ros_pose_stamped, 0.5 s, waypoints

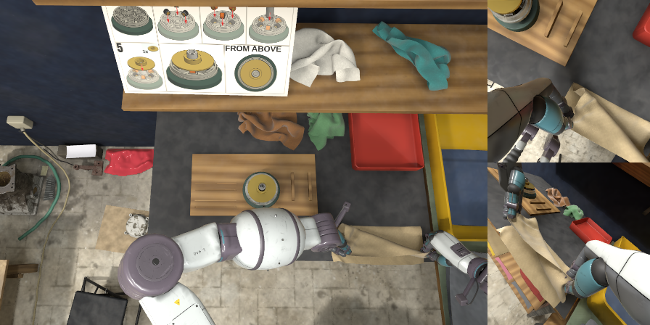R 580 -190 76, -7 0 -100, 85 53 -6, 0, tips 17 49 154, 28 62 154, 6 62 155. L 537 66 74, -26 -80 -54, -19 -51 84, 0, tips 19 -53 153, 30 -65 155, 6 -65 155. Base. Camera 458 383 1209, 25 5 -97, 19 -98 0
right_pose: {position: {x: 0.5795, y: -0.1901, z: 0.0760}, orientation: {x: -0.484, y: -0.875, z: 0.018, w: 0.029}}
right_gripper: {position: 0.0000}
right_thumb: {thumb_x: 0.0167, thumb_y: 0.0495, thumb_z: 0.1536}
right_index: {index_x: 0.0282, index_y: 0.0617, index_z: 0.1545}
right_middle: {middle_x: 0.0058, middle_y: 0.0625, middle_z: 0.1551}
left_pose: {position: {x: 0.5371, y: 0.0664, z: 0.0743}, orientation: {x: 0.865, y: -0.149, z: -0.067, w: 0.474}}
left_gripper: {position: 0.0000}
left_thumb: {thumb_x: 0.0191, thumb_y: -0.0526, thumb_z: 0.1530}
left_index: {index_x: 0.0304, index_y: -0.0649, index_z: 0.1555}
left_middle: {middle_x: 0.0055, middle_y: -0.0647, middle_z: 0.1549}
base: {forward: 0.0000, left: 0.0000, turn_left: 0.000}

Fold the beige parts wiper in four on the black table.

right_pose: {position: {x: 0.5678, y: -0.1927, z: 0.0517}, orientation: {x: -0.490, y: -0.872, z: 0.000, w: 0.007}}
right_thumb: {thumb_x: 0.0235, thumb_y: 0.0741, thumb_z: 0.1446}
right_index: {index_x: 0.0285, index_y: 0.0458, index_z: 0.1482}
right_middle: {middle_x: 0.0066, middle_y: 0.0539, middle_z: 0.1506}
left_pose: {position: {x: 0.5245, y: 0.0623, z: 0.0548}, orientation: {x: 0.865, y: -0.195, z: -0.062, w: 0.458}}
left_thumb: {thumb_x: 0.0228, thumb_y: -0.0630, thumb_z: 0.1498}
left_index: {index_x: 0.0295, index_y: -0.0565, index_z: 0.1525}
left_middle: {middle_x: 0.0057, middle_y: -0.0609, middle_z: 0.1533}
base: {forward: 0.0001, left: 0.0000, turn_left: 0.000}
